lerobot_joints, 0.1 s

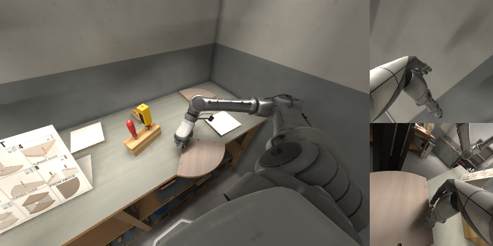R joints 31 69 -41 124 107 -69 -62, 440 -246 33, -2 6 -100, -34 94 6, 6, tips 17 34 122, 18 67 124, 7 47 79, -11 44 71. L joints 41 42 16 123 15 -86 9, 643 496 471, 69 32 -65, -68 -2 -73, 104, tips 9 10 133, 25 -112 135, 7 -113 135, -11 -113 131. Torso joints 710. Base. Head -33 45. Camera 123 -44 591, 59 -38 -71, -54 -84 0
{"right_j1.pos": 31.3, "right_j2.pos": 69.4, "right_j3.pos": -40.7, "right_j4.pos": 124.0, "right_j5.pos": 106.6, "right_j6.pos": -68.9, "right_j7.pos": -61.9, "right_grip.pos": 6, "right_thumb_x.pos": 17.0, "right_thumb_y.pos": 34.3, "right_thumb_z.pos": 122.4, "right_index_x.pos": 18.5, "right_index_y.pos": 67.2, "right_index_z.pos": 124.1, "right_middle_x.pos": 6.5, "right_middle_y.pos": 46.7, "right_middle_z.pos": 79.4, "right_ring_x.pos": -10.7, "right_ring_y.pos": 43.6, "right_ring_z.pos": 70.8, "left_j1.pos": 40.8, "left_j2.pos": 41.9, "left_j3.pos": 15.6, "left_j4.pos": 122.7, "left_j5.pos": 15.0, "left_j6.pos": -86.2, "left_j7.pos": 9.2, "left_grip.pos": 100, "left_thumb_x.pos": 8.8, "left_thumb_y.pos": 9.9, "left_thumb_z.pos": 133.1, "left_index_x.pos": 24.9, "left_index_y.pos": -112.4, "left_index_z.pos": 134.9, "left_middle_x.pos": 6.5, "left_middle_y.pos": -112.6, "left_middle_z.pos": 135.3, "left_ring_x.pos": -11.4, "left_ring_y.pos": -113.2, "left_ring_z.pos": 131.3, "t1.pos": 710.3, "forward.pos": 0.0, "left.pos": 0.0, "turn_left.pos": 0.0, "pan.pos": -32.8, "tilt.pos": 45.4}

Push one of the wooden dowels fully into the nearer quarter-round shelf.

{"right_j1.pos": 31.7, "right_j2.pos": 69.7, "right_j3.pos": -40.3, "right_j4.pos": 124.4, "right_j5.pos": 107.1, "right_j6.pos": -69.1, "right_j7.pos": -61.4, "right_grip.pos": 6, "right_thumb_x.pos": 16.7, "right_thumb_y.pos": 33.7, "right_thumb_z.pos": 122.5, "right_index_x.pos": 18.4, "right_index_y.pos": 67.1, "right_index_z.pos": 124.0, "right_middle_x.pos": 6.2, "right_middle_y.pos": 46.8, "right_middle_z.pos": 79.7, "right_ring_x.pos": -10.6, "right_ring_y.pos": 43.7, "right_ring_z.pos": 71.1, "left_j1.pos": 40.8, "left_j2.pos": 41.9, "left_j3.pos": 15.6, "left_j4.pos": 122.7, "left_j5.pos": 15.1, "left_j6.pos": -86.2, "left_j7.pos": 9.2, "left_grip.pos": 100, "left_thumb_x.pos": 8.8, "left_thumb_y.pos": 9.9, "left_thumb_z.pos": 133.1, "left_index_x.pos": 24.9, "left_index_y.pos": -112.5, "left_index_z.pos": 134.8, "left_middle_x.pos": 6.5, "left_middle_y.pos": -112.5, "left_middle_z.pos": 135.3, "left_ring_x.pos": -11.4, "left_ring_y.pos": -113.2, "left_ring_z.pos": 131.3, "t1.pos": 710.4, "forward.pos": 0.0, "left.pos": 0.0, "turn_left.pos": 0.0, "pan.pos": -32.7, "tilt.pos": 45.4}
